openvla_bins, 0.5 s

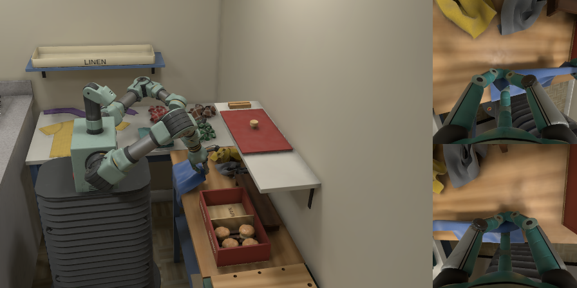R -54 123 1950, 26 70 66, -40 70 -59, 0, tips 0 -5 148, 7 3 148, -7 6 149. L -101 23 2125, 36 91 21, 60 -5 -80, 0, tips 0 3 147, 5 -6 148, -9 -4 149. Base. Camera 1156, 4 -87 -49

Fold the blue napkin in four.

162 126 134 127 123 108 61 128 128 128 128 128 128 128 128 128 161 127 134 131 132 116 60 128 128 128 128 128 128 128 128 128 128 128 128
